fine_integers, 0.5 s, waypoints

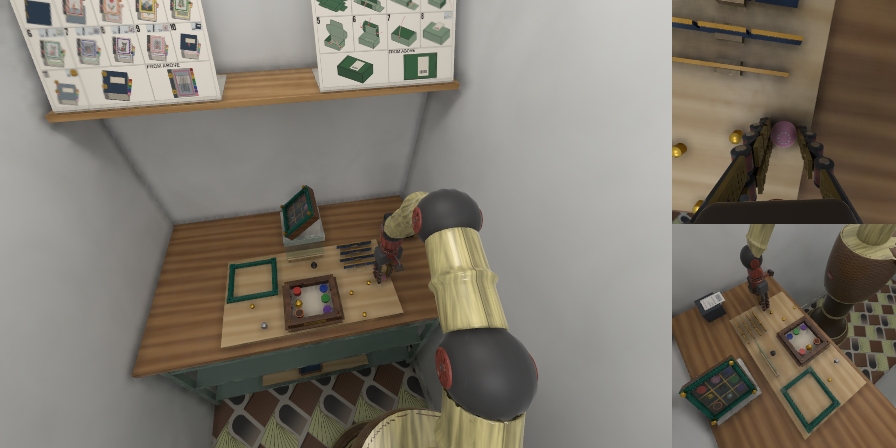R 658 82 43, -1 0 -100, 47 -88 0, 32. Base. Camera 60 202 989, 67 8 -74, 12 -99 0
65813,8152,4313,-30488,-7542,81,3233,0,0,0

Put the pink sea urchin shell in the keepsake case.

64634,11668,8087,-30488,-7540,83,2720,6,3,0
